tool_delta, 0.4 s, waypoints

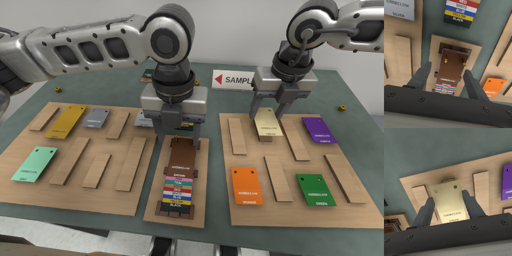R 190 314 296, 0 100 0, 100 0 -2, 57. L -30 304 213, -1 99 -10, 99 0 -11, 66. Base. Head 6 52. Camera 377, 0 78 62, 100 0 0

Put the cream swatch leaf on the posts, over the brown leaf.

R438388475500500505495 L539379484500505499500 B500500500
